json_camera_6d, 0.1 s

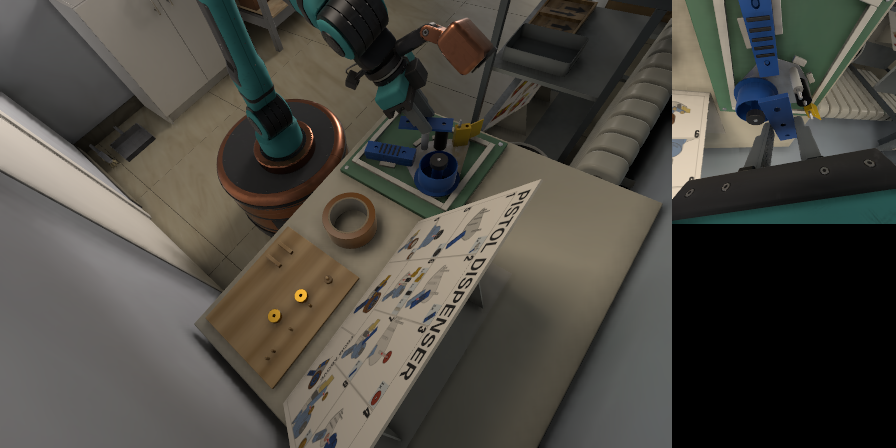R 171 -199 612, 65 47 59, 25 -87 42, 29. Camera 605, -19 -46 -87
{"arm": {"position": [0.171, -0.199, 0.612], "rotation": [-0.714, 0.126, 0.688, 0.248, -0.874, 0.418], "gripper": 0.029}}

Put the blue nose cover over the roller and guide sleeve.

{"arm": {"position": [0.201, -0.221, 0.615], "rotation": [-0.739, 0.273, 0.616, 0.052, -0.888, 0.456], "gripper": 0.000}}
